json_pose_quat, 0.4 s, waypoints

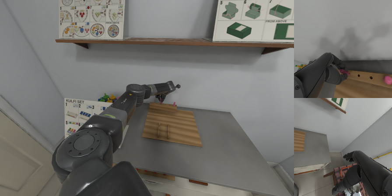R 352 -233 587, 0 0 -100, 100 0 0, 96, tips 15 -12 123, 21 106 124, 4 106 125, -13 107 122, -28 104 102. L 604 534 122, 0 0 -100, -26 -97 0, 5, tips 14 -35 125, 24 -54 127, 6 -57 126, -9 -41 64, -22 -39 58. Base. Head 50 35. Camera 49 69 659, 52 63 -58, 77 -64 0
{"right": {"position": [0.352, -0.233, 0.587], "rotation": [0.003, -0.707, -0.707, 0.000], "gripper": 0.096, "thumb": [0.015, -0.012, 0.123], "index": [0.021, 0.106, 0.124], "middle": [0.004, 0.106, 0.125], "ring": [-0.013, 0.107, 0.122], "little": [-0.028, 0.104, 0.102]}, "left": {"position": [0.604, 0.534, 0.122], "rotation": [0.001, -0.992, 0.130, -0.002], "gripper": 0.005, "thumb": [0.014, -0.035, 0.125], "index": [0.024, -0.054, 0.127], "middle": [0.006, -0.057, 0.126], "ring": [-0.009, -0.041, 0.064], "little": [-0.022, -0.039, 0.058]}, "base": [0.000, 0.000, 0.000], "head": [0.880, 0.619]}

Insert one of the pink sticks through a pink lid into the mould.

{"right": {"position": [0.352, -0.234, 0.587], "rotation": [0.003, -0.707, -0.707, -0.001]}, "left": {"position": [0.587, 0.552, 0.211], "rotation": [0.001, -0.991, 0.130, -0.001], "gripper": 0.000, "thumb": [0.015, -0.040, 0.123], "index": [0.023, -0.050, 0.125], "middle": [0.006, -0.056, 0.125], "ring": [-0.010, -0.041, 0.064], "little": [-0.021, -0.040, 0.058]}}
